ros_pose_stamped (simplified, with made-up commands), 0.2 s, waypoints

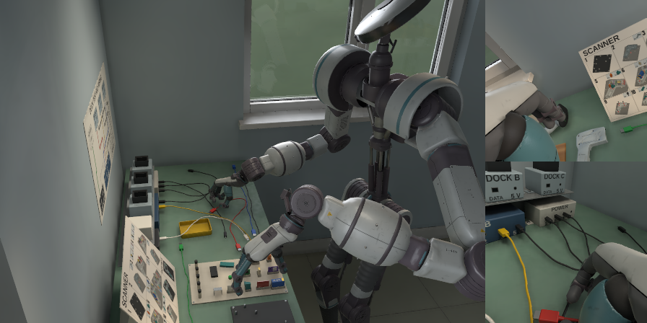R 388 -496 746, 39 10 -92, 23 -97 -1, 14, tips 24 34 133, 26 83 135, 9 55 92. L 604 273 1052, 0 0 -100, -100 0 0, 119, tips 21 14 152, 30 -130 154, 6 -130 154. Base. Camera 1069 1059 1911, -40 -78 -49, -89 46 1
right_pose: {position: {x: 0.3881, y: -0.4958, z: 0.7460}, orientation: {x: -0.972, y: -0.111, z: -0.204, w: 0.028}}
right_gripper: {position: 0.0138}
right_thumb: {thumb_x: 0.0244, thumb_y: 0.0344, thumb_z: 0.1332}
right_index: {index_x: 0.0261, index_y: 0.0826, index_z: 0.1353}
right_middle: {middle_x: 0.0089, middle_y: 0.0546, middle_z: 0.0924}
left_pose: {position: {x: 0.6038, y: 0.2729, z: 1.0521}, orientation: {x: -0.707, y: 0.707, z: 0.000, w: 0.000}}
left_gripper: {position: 0.1190}
left_thumb: {thumb_x: 0.0214, thumb_y: 0.0135, thumb_z: 0.1519}
left_index: {index_x: 0.0299, index_y: -0.1296, index_z: 0.1536}
left_middle: {middle_x: 0.0058, middle_y: -0.1301, middle_z: 0.1545}
base: {forward: 0.0000, left: 0.0000, turn_left: 0.000}

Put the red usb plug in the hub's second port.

right_pose: {position: {x: 0.3881, y: -0.4962, z: 0.7440}, orientation: {x: -0.966, y: -0.152, z: -0.206, w: 0.046}}
right_gripper: {position: 0.0143}
right_thumb: {thumb_x: 0.0243, thumb_y: 0.0346, thumb_z: 0.1332}
right_middle: {middle_x: 0.0090, middle_y: 0.0547, middle_z: 0.0925}
left_pose: {position: {x: 0.6042, y: 0.2734, z: 1.0517}, orientation: {x: -0.707, y: 0.707, z: 0.000, w: 0.000}}
left_thumb: {thumb_x: 0.0213, thumb_y: 0.0135, thumb_z: 0.1519}
